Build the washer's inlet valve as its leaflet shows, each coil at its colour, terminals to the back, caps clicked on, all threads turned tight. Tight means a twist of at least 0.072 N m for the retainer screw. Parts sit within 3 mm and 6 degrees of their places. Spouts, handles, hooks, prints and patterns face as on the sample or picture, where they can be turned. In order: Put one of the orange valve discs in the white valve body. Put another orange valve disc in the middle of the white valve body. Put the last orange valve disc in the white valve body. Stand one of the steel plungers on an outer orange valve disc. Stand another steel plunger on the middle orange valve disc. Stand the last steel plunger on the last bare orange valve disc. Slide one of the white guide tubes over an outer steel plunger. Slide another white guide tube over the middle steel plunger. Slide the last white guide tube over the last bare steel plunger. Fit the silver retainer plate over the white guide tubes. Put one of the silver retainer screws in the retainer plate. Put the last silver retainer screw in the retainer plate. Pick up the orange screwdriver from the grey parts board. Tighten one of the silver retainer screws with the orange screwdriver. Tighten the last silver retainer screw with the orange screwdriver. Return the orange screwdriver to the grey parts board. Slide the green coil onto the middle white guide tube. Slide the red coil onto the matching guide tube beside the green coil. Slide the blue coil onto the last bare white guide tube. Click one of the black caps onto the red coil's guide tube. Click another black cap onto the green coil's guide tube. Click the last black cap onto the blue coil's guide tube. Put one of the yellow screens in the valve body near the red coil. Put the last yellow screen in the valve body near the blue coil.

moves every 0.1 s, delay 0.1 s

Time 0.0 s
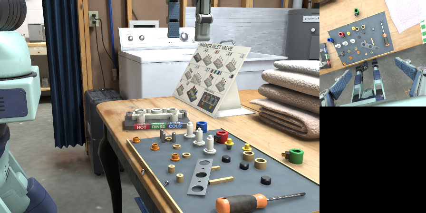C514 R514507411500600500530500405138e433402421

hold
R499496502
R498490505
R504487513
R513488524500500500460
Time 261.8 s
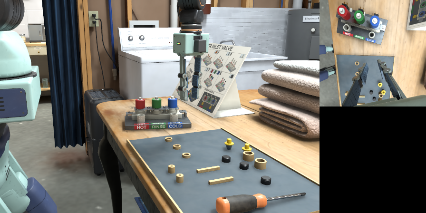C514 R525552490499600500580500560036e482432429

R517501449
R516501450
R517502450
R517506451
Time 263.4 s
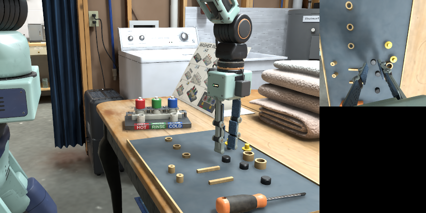C514 R542573441499600500580501560036e488443406

R500500500
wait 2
R500503500
R501507500
R502512500
R501514500
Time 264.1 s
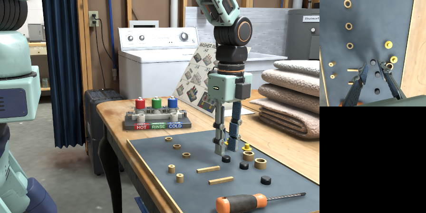C514 R542576441499600500580501560036e489445406

R500512500
R500507500
R500503500
hold
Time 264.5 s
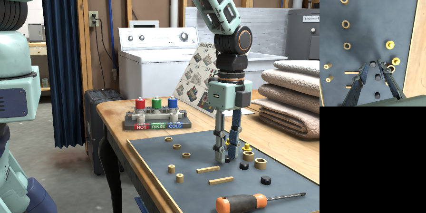C514 R542579441499600500580501560036e491447406

hold
R500500500501500500478
hold
R500501500500500500500
R500500500
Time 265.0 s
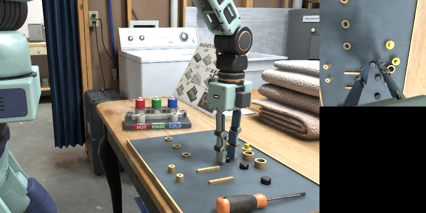C514 R542579441499600501580500560021e491447406

hold
hold
R500496500500500500492
R500489500
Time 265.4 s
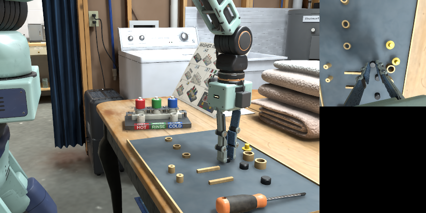C514 R542579441499600501580500560020e490446406

R499476502500499500500
R497462505500497500500
R492455510500496501500
R488455517500495501500
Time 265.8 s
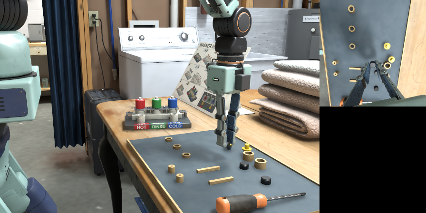C514 R540562444499600501577500564020e484438405

R484459525500495501500
R480468530500495501500
R476477535500494501500
R473483541500493500500
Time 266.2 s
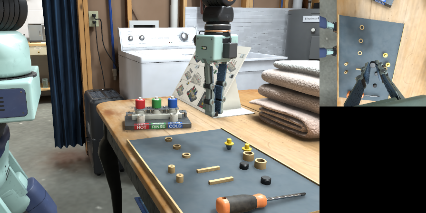C514 R532549455499600501572500569020e477428410

R471490543500492500500e493491516
R471495543500492500500e497495516
R471499543501492501500e499496519
R470500544501492501500e499497522
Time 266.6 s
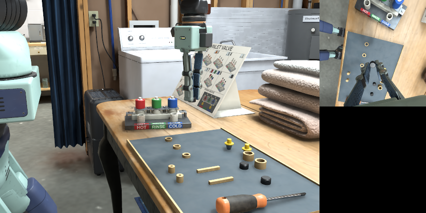C514 R519546474499600500563500577020e475424419

R470500545500492500500e499499523
R470500545500492500500
R470500544501493500500
R469500545501493500500
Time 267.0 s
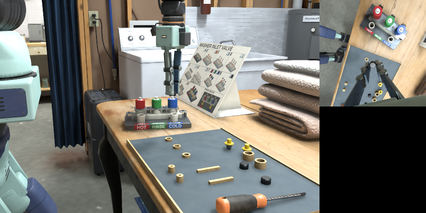C514 R506546494499600500554500584020e474424430

R470500543501493500500
R470501544501493501500
R471503544500494501500
R471506544500495500500
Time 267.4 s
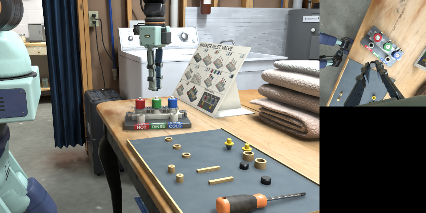C514 R492547513498600500545501589020e474427442

R474510540501495499500
R477514534501496500500
R485515522501498500500
R493514511
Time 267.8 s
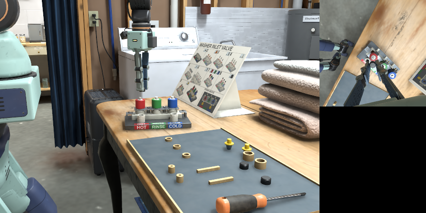C514 R482552527499600500540500592020e474432455

R498509503
R500504500
R500502499
hold
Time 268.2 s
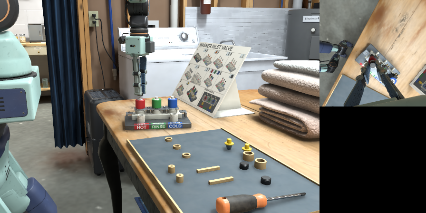C514 R482555528499600501540500592020e475433456

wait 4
R500501500
R500502500499500501500
R500503500
R500503500
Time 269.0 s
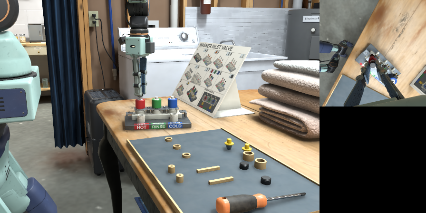C514 R482556528498600500540501592020e476434456

R499503500
R499503500
R500504500
R500504500
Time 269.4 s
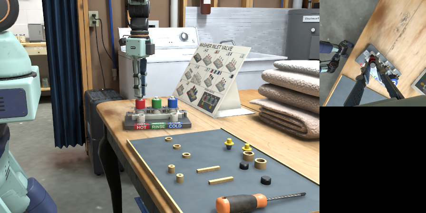C514 R481557528498600500540501592020e476435457

R500504500
R500504500
R500504500
R500506500
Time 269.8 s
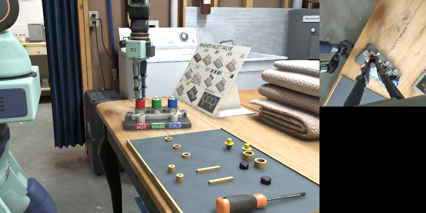C514 R482558528498600500540501592020e476435457

R500507500
R500509500
R501510500
R501511500
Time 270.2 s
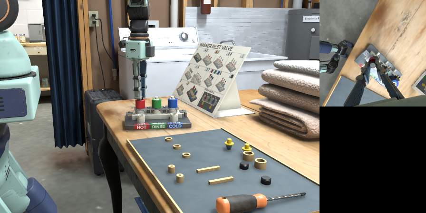C514 R481559528498600500540501592021e476436458

R501511500500500500500
hold
hold
hold
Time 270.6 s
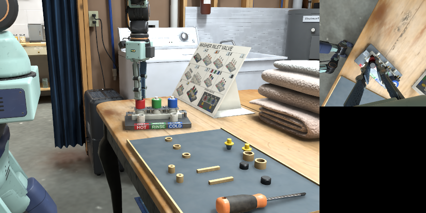C514 R481559528498600500540500592020e476436458

R500506500
R500502500
R500500500
R500499500
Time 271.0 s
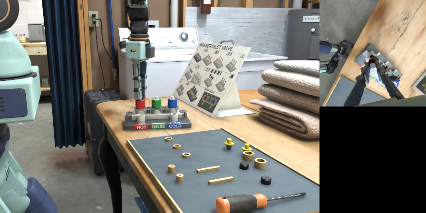C514 R481559528498600500540500592020e476436457

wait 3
R500499500500500500510
hold
R500492500
R502485498
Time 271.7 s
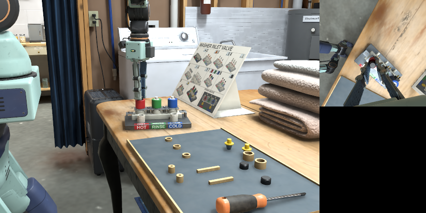C514 R481559527498600500540500592030e476435457

R507481490
R514481479
R522484468
R528490460500500500505
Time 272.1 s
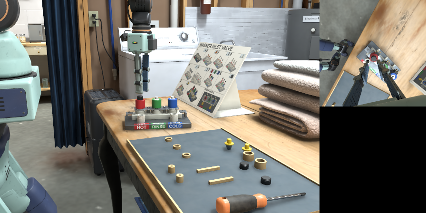C514 R486550522499600501540500592031e475429448

R531494456
R531497456
R531499456499500501500e506499468
R532500455e505500469
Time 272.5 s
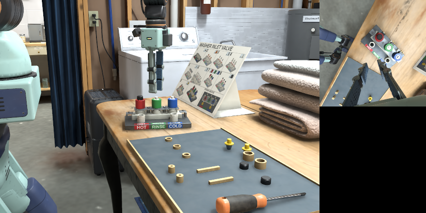C514 R499548503499600501540500592035e476426433

R531500455e503500470
R530500457e502500472
R531500455e502502473
R531500456e502503474
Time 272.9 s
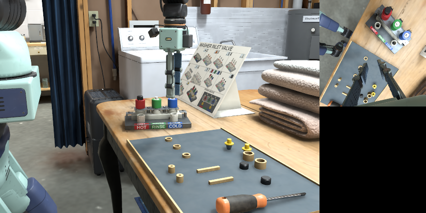C514 R513548484498600501540500592036e477427420

R531500456e502505475
R530501457499500499500e502506476
R531501456e502507477
R531501455
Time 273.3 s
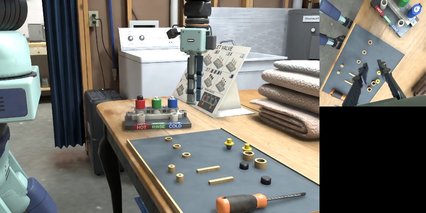C514 R527548464498600500539500592036e478429409

R532503455
R531506456
R529512459
R527519461
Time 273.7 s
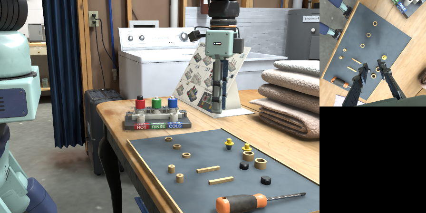C514 R543551443499600500540500592036e481435400

R523526467
R518532474
R511535485
R506535492
